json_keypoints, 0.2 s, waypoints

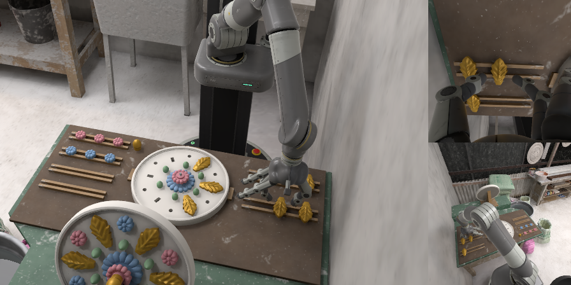R 570 252 848, 0 0 -100, -6 -100 0, 54, tips 0 -40 176, 30 125 157, 0 37 178, -30 122 159. Camera 1484 138 1959, -70 -8 -70, -16 99 4
{"arm": {"points": [570.1, 252.3, 968.1, 572.6, 289.2, 848.1, 568.3, 215.3, 848.2], "thumb": [0.0, -39.8, 175.9], "index": [30.3, 124.6, 157.2], "middle": [0.0, 37.5, 178.2], "ring": [-30.3, 122.1, 159.3]}}

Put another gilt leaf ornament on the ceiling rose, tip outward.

{"arm": {"points": [568.9, 252.9, 953.5, 570.9, 289.5, 833.4, 567.3, 215.9, 833.5], "thumb": [0.0, -39.5, 175.9], "index": [30.3, 124.6, 157.3], "middle": [0.0, 37.7, 178.1], "ring": [-30.3, 124.9, 156.7]}}
